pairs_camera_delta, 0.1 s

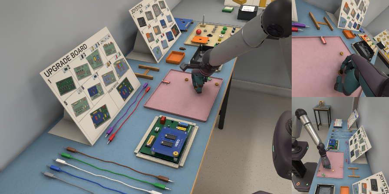R 224 -33 1244, 3 82 57, -12 -56 82, 13, tips 17 27 106, 17 67 108, 6 44 74, -10 40 66, -21 39 60. Base. Camera 693, -3 -82 -57

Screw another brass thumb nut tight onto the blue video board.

position x=+0 y=+1 z=+0 grip=-1 thumb thumb_x=+0 thumb_y=+2 thumb_z=+0 index index_x=+0 index_y=-2 index_z=+0 middle middle_x=+0 middle_y=+0 middle_z=+0 ring ring_x=+0 ring_y=+0 ring_z=+0 little little_x=+0 little_y=+0 little_z=+0 | base forward=+0 left=+0 turn_left=+0.0
